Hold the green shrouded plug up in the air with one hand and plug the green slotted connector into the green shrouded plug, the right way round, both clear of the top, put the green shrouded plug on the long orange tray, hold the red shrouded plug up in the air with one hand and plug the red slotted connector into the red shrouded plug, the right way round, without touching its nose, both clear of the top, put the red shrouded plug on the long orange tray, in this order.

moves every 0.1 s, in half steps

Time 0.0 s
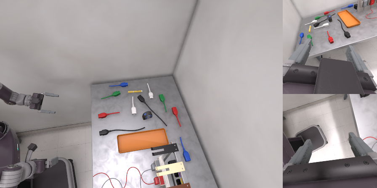C555 R395717298502590543599494508094e345622252 L383718383595529506494539408094e319635364

L498498499
B502500501
R498498499 B508498504
L503500500 B517497508
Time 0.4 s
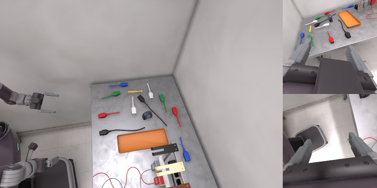C555 R397716300502590543599494509094e346622253 L383718383596529506495539408094e320635364

B525495513
B533494517
B541493521
B548492524
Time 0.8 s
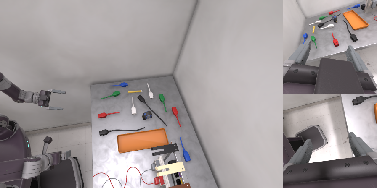C555 R412716308499590543599494515094e361622257 L394718391595529512499539408094e330635367

B554491527
B559490529
B563490532
B567489534
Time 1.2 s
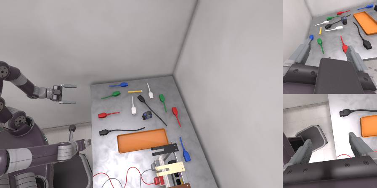C555 R435716323495590543597494523094e388622268 L410718404594529520508539408094e348635375

R502500501 B569489535
B570489535
B571489535
B570489535
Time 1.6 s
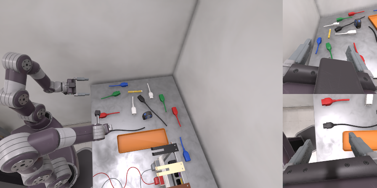C555 R461716344491590542594494533094e420622284 L427718421591529530517539409094e368635386

B568489534
B565489533
B561490531
B556491528
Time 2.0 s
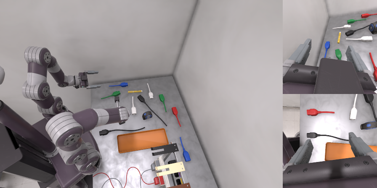C555 R482717365487590541590494542094e447622301 L441718439588529538526539411094e386635398

B550491525
B544492522
B537494518
B529495514
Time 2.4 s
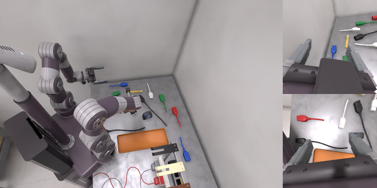C555 R495717379484590540588494548094e465622315 L449718451585529544531539413094e397635407

B520496511
B512498507
hold
hold
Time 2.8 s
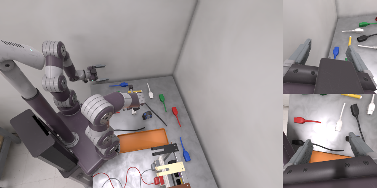C555 R497717383484590539587494549094e471622319 L451718454584529545533539414094e401635410

R517508510500502500472 L504510495495500504472
R542520524502506501500 L510524493487500508500
R564532538502508504500 L519536492480500513500
R575536546502508504500 L520540487476498515500
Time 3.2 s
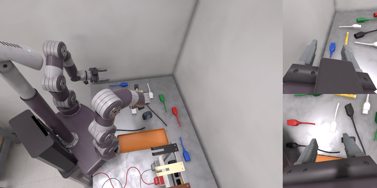C555 R507721389483590541589496546066e478623327 L453724452582539542531531410066e403635411

R581538548502510501500 L516542485475496516500
R580538547503512500500 L513542482475496516500
R578538546504510501500 L512542481477496518500
R580538547504510501500 L510540480478496516500
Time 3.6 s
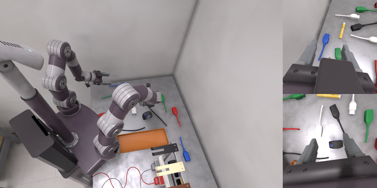C555 R524730399484589543592497540066e494630340 L456734449575556536531519407066e407635411

R581538548503510502500 L508540476478494519500
R580538547503512502500 L505538476478492519500
R580538547504512501500 L505534476478490519500
R578538549503510500500 L502532474481490518500
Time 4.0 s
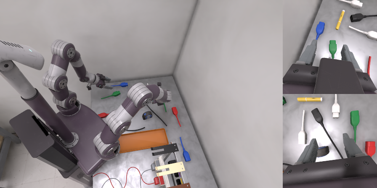C555 R541738410486588545594499533066e508640349 L458742444564570530535508407066e412635411

R580538547503510500500 L500532473481490518500
R580536547504512501500 L498532473480490520500
R581536548504512501500 L496530472483488520500
R577536548504510501500 L496526472486488519500
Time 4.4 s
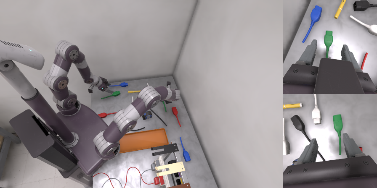C555 R559747420487587547597500526066e520655357 L458749438551582525543501410066e417635409

R558528536504508501500e526546515 L494518478488490516500e512502481
R538518523503506500500e522542514 L496510485492494511500
R519506512 L494504491496496505500
hold
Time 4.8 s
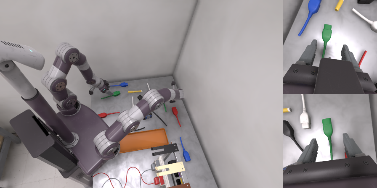C555 R566750424488587548597501523066e526665360 L457751436545586523547500412066e418636406

hold
hold
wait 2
R498496499
R499494502
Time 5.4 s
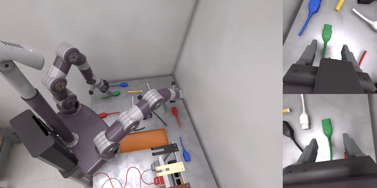C555 R566750425489587549597500523066e526664360 L457751436545586523547500412066e418635406

hold
R498498499
hold
hold
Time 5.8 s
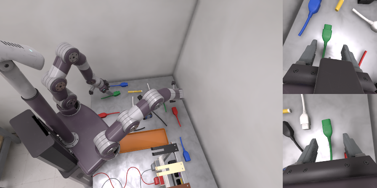C555 R566750425489587549597500523066e526664360 L457751436545586523547500412066e418635406

R492516511 L507518508
R485536524 L512538517502498501500e534532538
R479556534 L519556524
R478564539 L524564528500498500500
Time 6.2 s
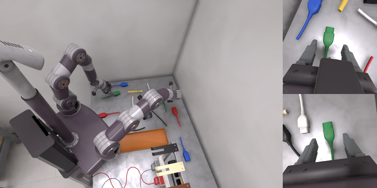C555 R563759430488587548597500523066e526670364 L461760440544587524548500412066e424641412

R482562531501500498500 L522558521500498500500
R488552523 L519546512
R492538514 L514534505
R496526509 L509524504
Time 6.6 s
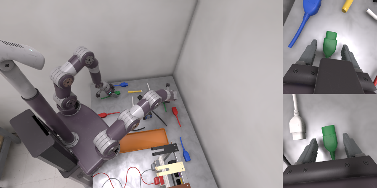C555 R561770435489587549597500523066e526679369 L465770443543587524548500412066e431651419

R496514505 L505514504
R498506503 L503506502
hold
hold
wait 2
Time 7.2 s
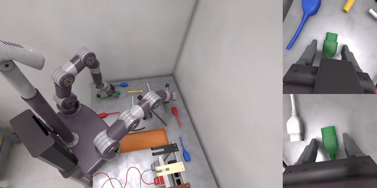C555 R561771436489587549597500523066e526681370 L466772443543587524548500412066e433653421

hold
L498496499
hold
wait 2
R498498499500500500460 L498498499500500500460
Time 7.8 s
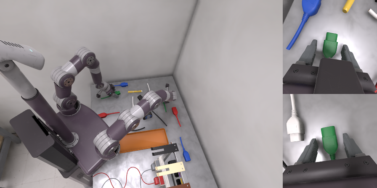C555 R561771436489587549597500523066e526681370 L465771443543587524548500412066e433653420

R498498499500500500460 L498498499500500500460
R498498499500500500460 L498498499500500500460
R498498499500500500490
R498498499500500500490
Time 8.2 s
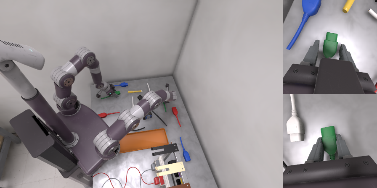C555 R561772436489587549597500523034e526681370 L465771443543587524548500412039e433653420

R498498499500500500490 L500500497500500500460
L498500499500500500490
L498498499500500500490
L498498499500500500490
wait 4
R498494499 L500490500
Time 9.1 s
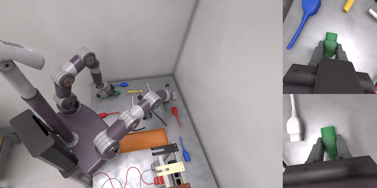C555 R561772436489587549597500523034e526681370 L465771443543587524548500412034e433653420

R498490499 L500476500
R498482499 L502450497501500498500
R498474496 L506428495502502497500
R498464496 L524414491506508492500
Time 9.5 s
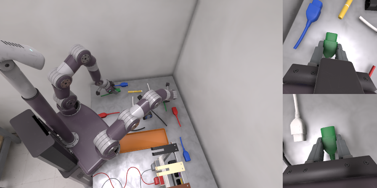C555 R561767436489587549597500523034e526678369 L467759443545586525547501412034e429645415

R498458499 L544410485510514490500
R493454502500498500500 L558416473511518488500
R488450506500496500500 L564426458510524487500
R479454512500494500500 L561448436504528491500
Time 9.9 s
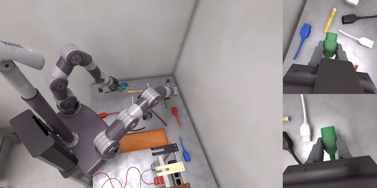C555 R559758437488587549597500524034e524672368 L479743436555580524534505406034e424635403

R471458518500494500500 L551472418498530499500
R466462522500492500500 L531506408494530508500
R467464520500492500500 L512532407490528513500
R474472518500494500500 L498540426490522513500
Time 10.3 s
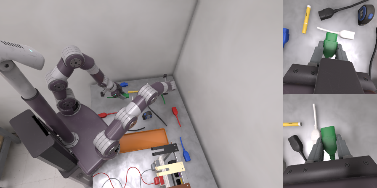C555 R553750442486587548596499529034e520667369 L485745418553584510515502401034e427634398

R482480511 L492532451493514512500
R489490504502498501500 L494518475
hold
hold
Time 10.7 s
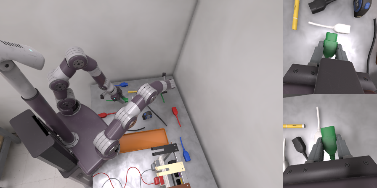C555 R551749443485586548595500531034e519666370 L484749413550587506511501401034e430635397

hold
B496500500
B484499500
B468497500
B457496500
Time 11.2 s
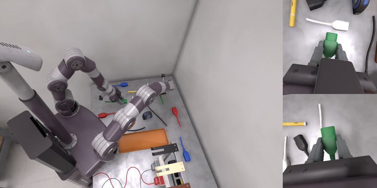C555 R547750438484587548595500531034e514666364 L480749409549587505511500401034e426635392

B454497500
B460497500
B474498500
hold
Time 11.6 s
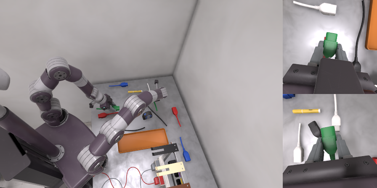C555 R535748423485586548595499531034e504667352 L469748394550586506511501401034e416635379

hold
hold
hold
hold
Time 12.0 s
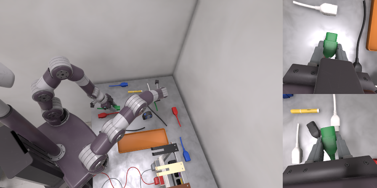C555 R537749425484586548595500531034e504667352 L470749396550587506511500401034e416635379

hold
hold
hold
R478494496501494496500 L496496512504506495500
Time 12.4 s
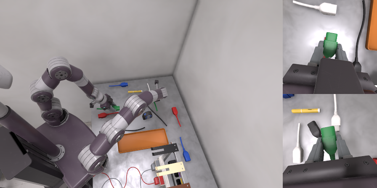C555 R536749425485586548595500531034e504666352 L469749395550587506511501401034e416635379

R456486492503486492500 L492490524507514488500
R434480488503480490500 L487486538510520483500
R424480485501478488500 L486484549514524481500
R418480486502476487500 L488484553514526481500
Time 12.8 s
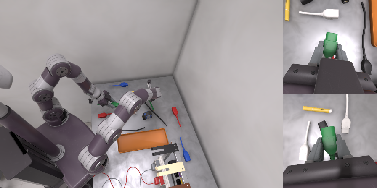C555 R524746423485586548590492542034e497657350 L468746403560580504497508400034e413636385

R418480486502474487500 L486484555515526484500
R419480484502474487500 L485484556515528486500
R419478484502474487500 L485484556515530486500
R419478484502472487500 L482484557514530491500
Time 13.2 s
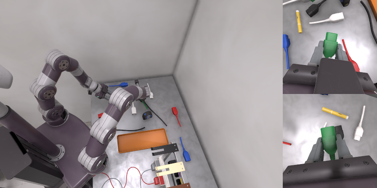C555 R507742420486587548579481558034e487647348 L465743415569573498477520405034e409637395

R420480487504474488500 L481484558515532496500
R418480486504474488500 L481486558516532499500
R421480488504474488500 L482488557513532502500
R433484492502480491500 L490486547512530507500
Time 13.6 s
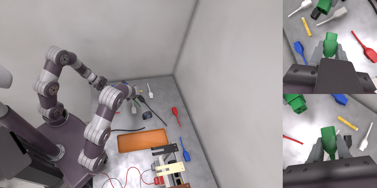C555 R490738417486587548565472571034e477640344 L461740428568573489455529416034e406639404

R447490498500486493500 L501486536510526510500
R460494503501490496500 L514490511507516508500
R472496504501494498500 L523492490
R483496502 L520494483
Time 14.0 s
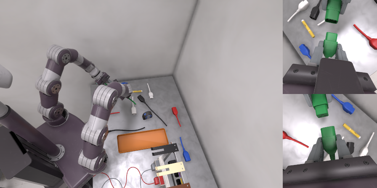C555 R481737418485587547558469575034e472639344 L463739432562577485443531424034e407639405

R490496500 L510496487
L502498494
L500498497
hold
